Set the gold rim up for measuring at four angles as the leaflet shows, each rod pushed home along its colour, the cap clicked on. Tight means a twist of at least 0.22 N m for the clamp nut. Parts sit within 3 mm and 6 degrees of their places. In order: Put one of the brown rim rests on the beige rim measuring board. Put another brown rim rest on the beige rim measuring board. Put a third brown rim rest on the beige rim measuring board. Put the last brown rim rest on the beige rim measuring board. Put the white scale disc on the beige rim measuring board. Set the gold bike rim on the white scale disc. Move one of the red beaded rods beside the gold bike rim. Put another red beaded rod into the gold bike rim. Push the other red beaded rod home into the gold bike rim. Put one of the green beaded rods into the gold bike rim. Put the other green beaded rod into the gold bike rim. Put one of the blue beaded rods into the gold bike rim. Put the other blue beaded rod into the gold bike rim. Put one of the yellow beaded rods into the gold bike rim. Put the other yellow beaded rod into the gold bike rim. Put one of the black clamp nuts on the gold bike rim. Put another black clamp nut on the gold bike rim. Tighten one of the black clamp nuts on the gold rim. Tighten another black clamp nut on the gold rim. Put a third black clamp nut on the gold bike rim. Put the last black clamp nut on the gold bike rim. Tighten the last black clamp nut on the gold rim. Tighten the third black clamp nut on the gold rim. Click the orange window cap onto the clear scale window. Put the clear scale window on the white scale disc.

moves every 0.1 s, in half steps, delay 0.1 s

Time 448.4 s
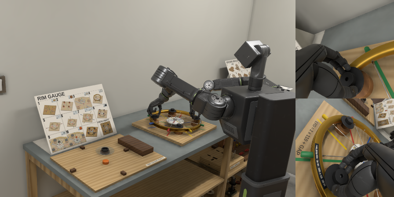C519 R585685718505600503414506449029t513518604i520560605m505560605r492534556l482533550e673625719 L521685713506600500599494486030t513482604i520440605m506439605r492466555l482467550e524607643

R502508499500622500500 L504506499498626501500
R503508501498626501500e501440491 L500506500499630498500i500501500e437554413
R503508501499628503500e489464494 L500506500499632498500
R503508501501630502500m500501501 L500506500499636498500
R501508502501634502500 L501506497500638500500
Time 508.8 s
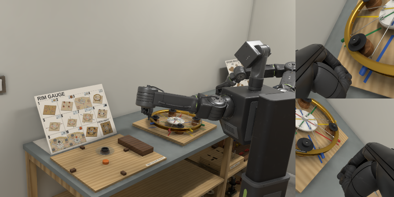C519 R618657728501600500416500554000t518538568i515541605m505536562r492534556l482531546e714602705 L512682693500600500510500401000t520461569i514457605m505463562r491466556l482468546e505620597

R371548502501462502500 L588462525500498500500
R367550501501460502500e373514542 L604482529
R368550499501460504500e372526536 L611492529
R368548499501462504500e367536529 L615496529
R368550499501462504500e371552523 L608498528
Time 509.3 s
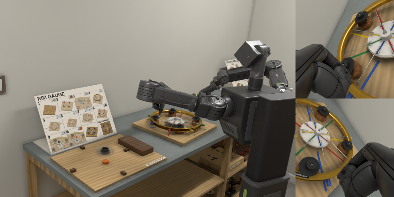C519 R594666729501600500405501532000t518538568i515541605m505536562r492534556l482531546e690603714 L529676698500600500511500401000t520461569i514457605m505463562r491466556l482468546e506615604

R366550500501462502500e369564516 L579498520
R374548498501462504500e376572508 L546498512
R406534497501472504500e410556501
hold
hold
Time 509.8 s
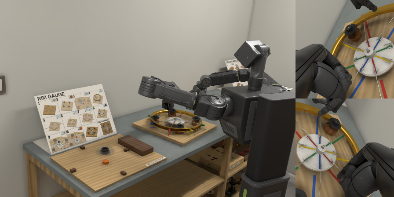C519 R570675729500600500400501508000t518538568i515541605m505536562r492534556l482531546e666614717 L541676701500600500511500401000t520461569i514457605m505463562r491466556l482468546e508613613

R497500499501498502500
R502500499
hold
hold
hold
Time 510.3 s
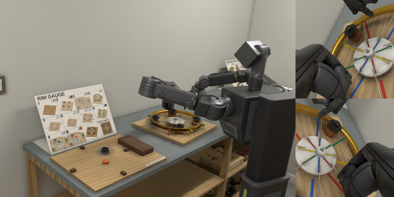C519 R568676729500600500400500507000t518538568i515541605m505536562r492534556l482531546e664615717 L541676701500600500511500401000t520461569i514457605m505463562r491466556l482468546e508613613

hold
R503498501
hold
hold
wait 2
R505516470
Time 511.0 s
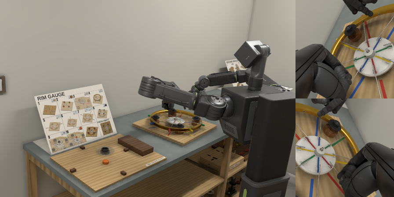C519 R568676729500600500400500507000t518538568i515541605m505536562r492534556l482531546e664615717 L541676701500600500511500401000t520461569i514457605m505463562r491466556l482468546e508613613

R507534443
R511550420
R512556416e492490497
R509554436e486498497
R506548461
